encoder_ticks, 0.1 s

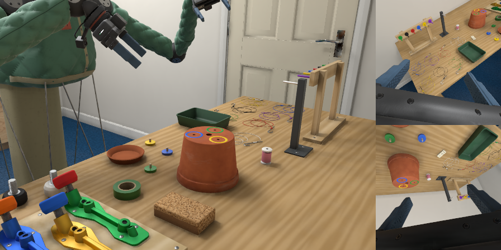R joints 31 61 -14 129 -112 75 23, 692 -332 275, 63 37 -68, -44 90 9, 110. L joints 33 54 -3 133 -106 79 -15, 656 307 374, 67 -51 -54, -73 -56 -38, 110. Torso joints 636. Camera 1203 -1101 413, -40 85 -34, 90 43 2
2402,2740,1886,3520,777,2906,2309,110,2418,2666,2017,3565,843,2943,1879,110,636

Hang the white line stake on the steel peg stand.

2448,2703,1804,3461,776,2868,2283,110,2417,2666,2018,3566,844,2943,1878,110,636
